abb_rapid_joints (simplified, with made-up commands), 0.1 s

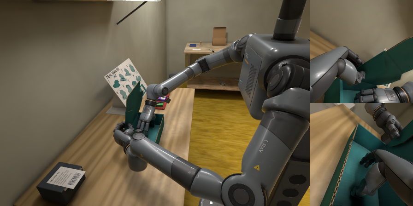R joints 44 46 -62 96 78 -46 -30, 549 -61 899, 2 1 -100, 24 97 1, 77, tips 17 1 123, 28 93 125, 6 95 125, -17 93 121. L joints 19 40 -29 92 125 -23 5, 612 68 1017, 4 -99 -10, -100 -4 -1, 4, tips 15 -42 120, 25 -61 124, 6 -64 124, -14 -66 122. Torso joints 767. Base. Camera 315 686 1506, 22 -84 -49, -97 -23 -4
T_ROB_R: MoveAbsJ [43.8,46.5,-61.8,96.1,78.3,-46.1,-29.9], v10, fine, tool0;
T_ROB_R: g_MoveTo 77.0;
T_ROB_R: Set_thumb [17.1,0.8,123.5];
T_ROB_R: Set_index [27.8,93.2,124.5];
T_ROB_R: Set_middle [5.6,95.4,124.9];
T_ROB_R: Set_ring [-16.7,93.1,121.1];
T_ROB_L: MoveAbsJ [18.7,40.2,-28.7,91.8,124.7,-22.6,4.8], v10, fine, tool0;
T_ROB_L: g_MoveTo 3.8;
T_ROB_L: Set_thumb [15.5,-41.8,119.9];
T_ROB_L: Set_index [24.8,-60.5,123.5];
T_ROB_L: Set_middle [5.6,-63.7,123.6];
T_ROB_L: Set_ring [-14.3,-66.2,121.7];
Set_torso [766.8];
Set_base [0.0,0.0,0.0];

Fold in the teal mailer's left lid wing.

T_ROB_R: MoveAbsJ [43.9,44.9,-62.7,93.9,78.7,-46.3,-31.1], v100, fine, tool0;
T_ROB_R: g_MoveTo 61.8;
T_ROB_R: Set_thumb [16.5,8.6,123.8];
T_ROB_R: Set_index [27.9,93.3,124.1];
T_ROB_R: Set_middle [5.6,101.7,125.8];
T_ROB_R: Set_ring [-17.1,93.2,121.1];
T_ROB_L: MoveAbsJ [18.6,40.8,-28.3,91.7,124.8,-23.6,4.9], v30, fine, tool0;
T_ROB_L: g_MoveTo 3.2;
T_ROB_L: Set_thumb [15.9,-42.2,119.6];
T_ROB_L: Set_index [24.6,-60.0,123.3];
T_ROB_L: Set_middle [5.6,-62.5,123.0];
T_ROB_L: Set_ring [-14.3,-65.2,120.7];
Set_torso [765.9];
